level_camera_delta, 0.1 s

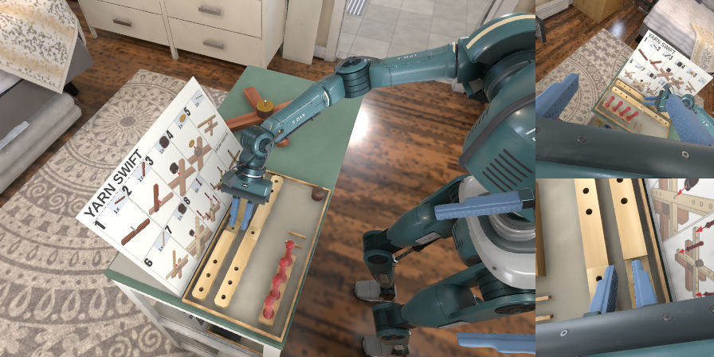R -53 737 414, -20 81 -55, -94 0 35, 20. L 194 315 126, -86 50 13, 3 -21 98, 110. Base. Camera 777, 2 80 60, 100 -2 0

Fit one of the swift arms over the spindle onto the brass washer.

R496489514500500500518
